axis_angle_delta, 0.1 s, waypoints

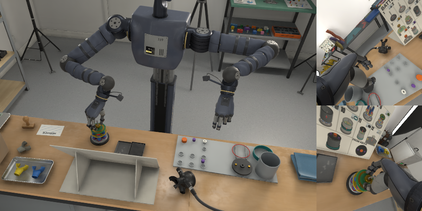R 492 -188 102, 0 0 -100, 93 -37 0, 30, tips 15 24 125, 24 69 125, 7 70 126, -9 40 64, -21 38 57. L 441 380 234, 0 0 -100, -100 0 0, 31, tips 15 -24 125, 24 -70 126, 6 -70 125, -10 -40 66, -21 -39 59. Base. Camera 1375 335 1112, -73 -18 -66, -26 96 3

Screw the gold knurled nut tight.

right position: -0.1 -0.1 0.1; rotation: -0.01 0.00 1.00 36.5; gripper: 3.0; thumb: 0.0 0.0 -0.1; index: 0.1 0.0 0.0; middle: 0.0 0.0 0.0; ring: 0.0 0.0 0.2; little: 0.0 0.0 0.2
left position: -0.1 0.0 0.0; gripper: 3.0; middle: 0.0 0.0 0.0; ring: 0.0 -0.1 0.0; little: 0.0 0.0 0.0
base: 0.0 0.0 0.0
